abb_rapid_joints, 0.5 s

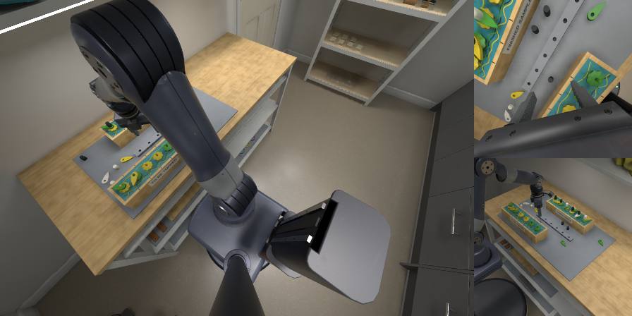R joints 1 29 89 -3 56 43, 516 -20 149, 11 -5 -99, -67 -74 -3, 71. Torso joints 528. Base. Camera -22 101 674, 27 -39 -88, -82 -57 0
MoveAbsJ [1.2,28.9,89.2,-3.5,55.7,42.5], vmax, fine, tool0;
g_MoveTo 71.2;
Set_torso [527.8];
Set_base [0.0,0.0,0.0];

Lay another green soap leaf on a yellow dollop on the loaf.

MoveAbsJ [15.5,38.4,77.3,-4.5,49.9,23.1], vmax, fine, tool0;
Set_base [-0.1,0.0,0.0];
